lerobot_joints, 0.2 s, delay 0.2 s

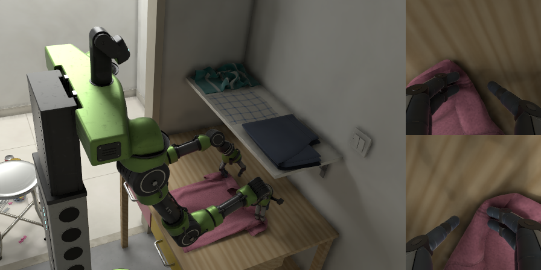R joints -8 21 81 20 -56 145, 691 -112 779, 21 0 -98, -79 -59 -17, 44, tips 0 -31 146, 12 30 147, -12 30 147. L joints -2 20 82 25 -58 139, 693 160 779, 21 -1 -98, 79 -59 17, 45, tips 0 32 145, 12 -30 146, -12 -30 147. Torso joints 548. Base. Camera -272 -1109 2104, 42 70 -58, 89 -45 10
{"right_j1.pos": -7.6, "right_j2.pos": 20.7, "right_j3.pos": 81.4, "right_j4.pos": 20.2, "right_j5.pos": -55.6, "right_j6.pos": 144.7, "right_grip.pos": 35, "right_thumb_x.pos": 0.0, "right_thumb_y.pos": -31.3, "right_thumb_z.pos": 145.7, "right_index_x.pos": 11.5, "right_index_y.pos": 29.8, "right_index_z.pos": 146.5, "right_middle_x.pos": -11.5, "right_middle_y.pos": 30.4, "right_middle_z.pos": 146.8, "left_j1.pos": -2.1, "left_j2.pos": 20.3, "left_j3.pos": 82.0, "left_j4.pos": 25.0, "left_j5.pos": -57.9, "left_j6.pos": 138.7, "left_grip.pos": 36, "left_thumb_x.pos": 0.0, "left_thumb_y.pos": 31.8, "left_thumb_z.pos": 145.4, "left_index_x.pos": 11.5, "left_index_y.pos": -30.4, "left_index_z.pos": 146.3, "left_middle_x.pos": -11.5, "left_middle_y.pos": -30.2, "left_middle_z.pos": 146.6, "t1.pos": 547.5, "forward.pos": 0.0, "left.pos": 0.0, "turn_left.pos": 0.0}

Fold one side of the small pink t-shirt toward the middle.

{"right_j1.pos": -7.8, "right_j2.pos": 18.4, "right_j3.pos": 86.9, "right_j4.pos": 19.7, "right_j5.pos": -55.3, "right_j6.pos": 144.7, "right_grip.pos": 36, "right_thumb_x.pos": 0.0, "right_thumb_y.pos": -31.2, "right_thumb_z.pos": 145.6, "right_index_x.pos": 11.5, "right_index_y.pos": 31.0, "right_index_z.pos": 146.5, "right_middle_x.pos": -11.5, "right_middle_y.pos": 30.8, "right_middle_z.pos": 146.8, "left_j1.pos": -2.2, "left_j2.pos": 18.0, "left_j3.pos": 87.3, "left_j4.pos": 24.8, "left_j5.pos": -57.5, "left_j6.pos": 138.6, "left_grip.pos": 36, "left_thumb_x.pos": 0.0, "left_thumb_y.pos": 31.1, "left_thumb_z.pos": 145.3, "left_index_x.pos": 11.5, "left_index_y.pos": -30.9, "left_index_z.pos": 146.3, "left_middle_x.pos": -11.5, "left_middle_y.pos": -30.7, "left_middle_z.pos": 146.6, "t1.pos": 547.5, "forward.pos": -0.2, "left.pos": -0.1, "turn_left.pos": 0.0}
